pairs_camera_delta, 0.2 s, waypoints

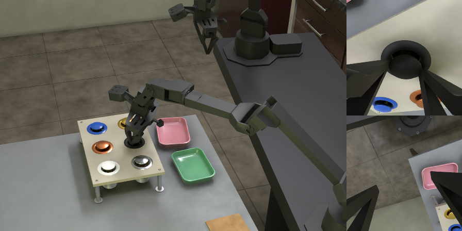R 98 -219 1811, -2 81 59, 18 59 -79, 66. L -114 64 1692, -31 70 65, -39 53 -76, 37. Camera 1131, 1 -81 -58

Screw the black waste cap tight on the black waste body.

R: position x=+0 y=+0 z=+0 rotation rx=+0.1 ry=-0.2 rz=+0.1 | L: rotation rx=+0.5 ry=+15.3 rz=+10.3 grip=-10
